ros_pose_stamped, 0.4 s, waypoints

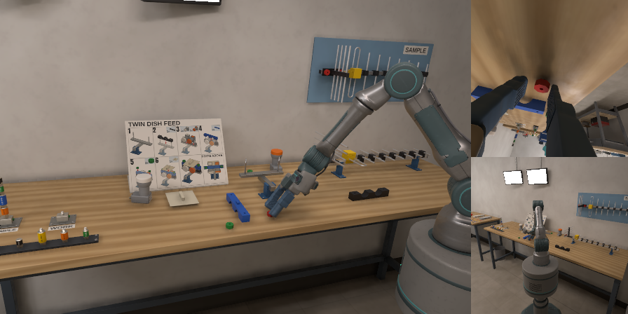R 547 320 25, 27 51 -81, -88 47 0, 40. Base. Camera -178 1232 631, 68 -66 -33, -68 -73 5
pose: {position: {x: 0.5467, y: 0.3204, z: 0.0253}, orientation: {x: -0.490, y: 0.816, z: 0.158, w: 0.261}}
gripper: {position: 0.0397}
base: {forward: 0.0000, left: 0.0000, turn_left: 0.000}

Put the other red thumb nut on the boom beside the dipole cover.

pose: {position: {x: 0.5487, y: 0.3191, z: 0.0188}, orientation: {x: -0.490, y: 0.816, z: 0.158, w: 0.261}}
base: {forward: -0.0002, left: -0.0002, turn_left: 0.000}
